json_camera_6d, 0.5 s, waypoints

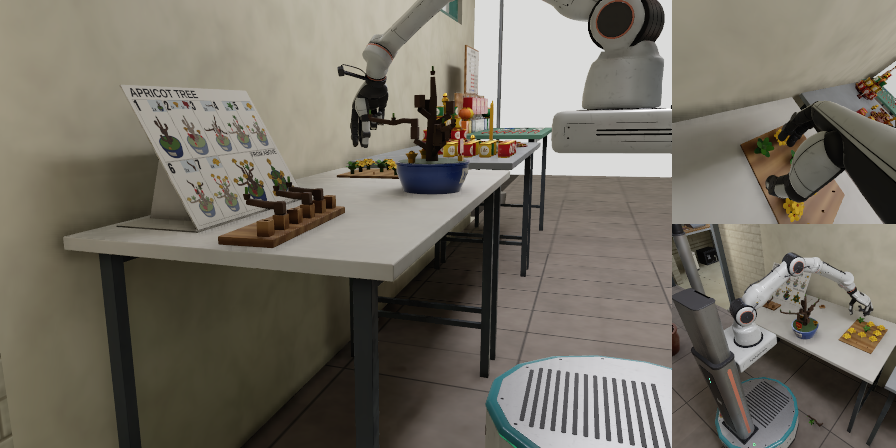R 83 -265 1829, -1 99 16, -15 -16 98, 70, tips 21 21 177, 34 112 178, 9 112 178, -14 57 93, -30 55 84. Base. Camera 945, -2 -98 -19
{"arm": {"position": [0.083, -0.265, 1.829], "rotation": [-0.988, 0.012, -0.151, -0.151, -0.161, 0.975], "gripper": 0.070, "thumb": [0.021, 0.021, 0.177], "index": [0.034, 0.112, 0.178], "middle": [0.009, 0.112, 0.178], "ring": [-0.014, 0.057, 0.093], "little": [-0.030, 0.055, 0.084]}, "base": [0.000, 0.000, 0.000]}

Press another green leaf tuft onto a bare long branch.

{"arm": {"position": [0.053, -0.237, 1.871], "rotation": [-0.911, 0.038, -0.410, -0.411, -0.150, 0.899], "gripper": 0.070, "thumb": [0.021, 0.021, 0.177], "index": [0.034, 0.112, 0.178], "middle": [0.009, 0.112, 0.177], "ring": [-0.014, 0.057, 0.093], "little": [-0.030, 0.055, 0.084]}, "base": [0.000, -0.001, 0.000]}
